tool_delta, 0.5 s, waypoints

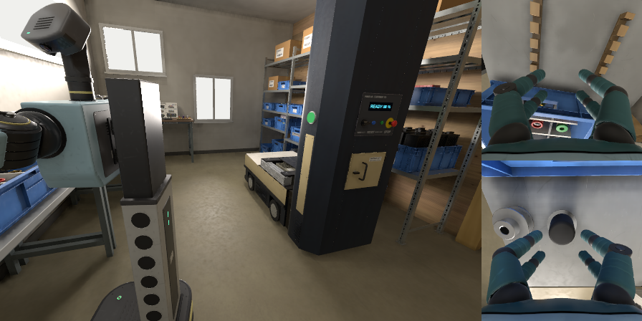R -1009 322 1029, 0 100 0, -95 0 -32, 54, tips 19 -35 130, 19 35 131, -19 36 131, -19 -36 131. L -854 229 208, 0 100 0, -87 0 -49, 47, tips 19 32 131, 19 -32 131, -19 -31 131, -19 32 130. Base. Camera 1220, 1 30 95, 100 -3 0

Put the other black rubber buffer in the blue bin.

R502499542500500500499t500500500i500500500m500500500r500500500 L500500500 B500500500
